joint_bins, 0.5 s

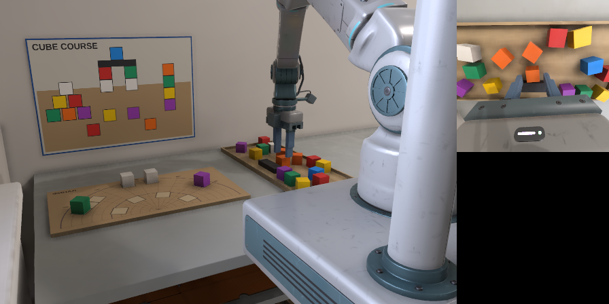R joints 3 52 -17 89 20 41 57, 615 -146 53, 1 0 -100, -100 -7 -1, 44. Torso joints 536. Base. Camera -318 469 382, 87 -41 -29, -43 -90 -1

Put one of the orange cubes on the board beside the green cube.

130 137 130 126 131 121 127 102 128 128 128 128
